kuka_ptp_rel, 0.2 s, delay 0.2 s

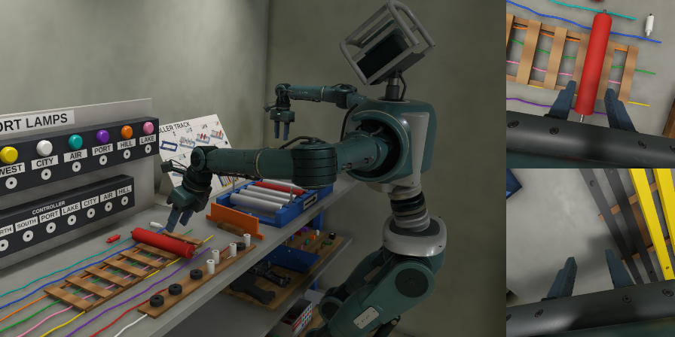R joints 107 54 -116 45 -75 89 -76, 528 -550 971, 0 0 -100, 90 -43 0, 44. L joints 113 80 -121 104 -96 56 17, 489 419 915, 43 -7 -90, -16 -99 0, 44. Torso joints 356. Base. Camera -70 1342 1365, 35 -90 -27, -93 -37 4

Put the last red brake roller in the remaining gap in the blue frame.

R: PTP_REL {A1 0.09, A2 0.10, A3 -0.01, A4 0.20, A5 -0.05, A6 0.00, A7 0.09}
L: PTP_REL {A1 -3.24, A2 -3.37, A3 -0.41, A4 -3.33, A5 0.19, A6 -3.67, A7 0.43}
